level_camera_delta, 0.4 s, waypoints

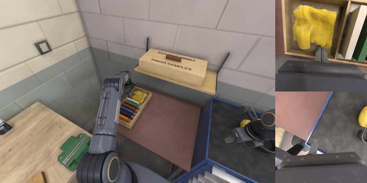R 429 525 214, -2 99 17, 99 0 10, 24. L -60 743 698, 15 99 -1, -43 5 -90, 1. Base. Camera 777, 0 70 71, 100 0 0

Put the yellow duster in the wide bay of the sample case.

R500500500 L502491500500500500539 B500500500
